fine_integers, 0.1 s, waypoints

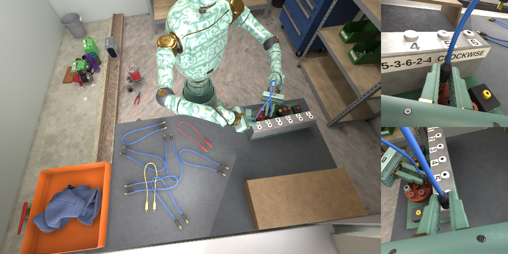R 657 -150 193, 35 73 -59, 90 -44 -1, 14. L 651 6 90, 56 -78 -30, -81 -58 -1, 14. Base. Camera 862 -612 1028, -40 22 -89, 60 80 -7
65716,-15019,19304,-20639,-12856,-10503,1442,65089,559,9011,19287,-10002,14245,1442,0,0,0

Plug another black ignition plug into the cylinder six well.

65723,-15033,19309,-20620,-12833,-10554,0,65115,589,7962,19306,-9946,14218,0,-17,5,8
